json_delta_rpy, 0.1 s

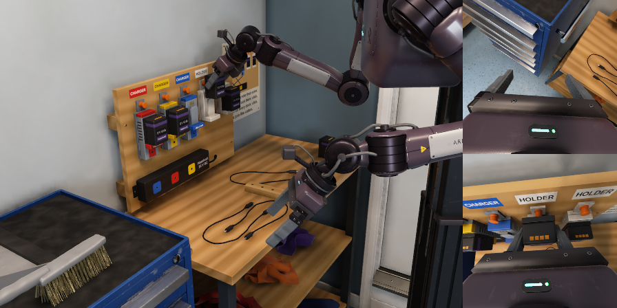R 570 -388 358, 58 -34 -74, -50 -86 1, 56. L 367 307 225, 65 -1 -76, 1 -100 1, 110. Base. Camera 363 1141 719, 10 -92 -37, -100 -9 -3

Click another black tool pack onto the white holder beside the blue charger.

{"right": {"position": {"x": 1.4, "y": -0.6, "z": -5.4}, "grip": 0.42}}
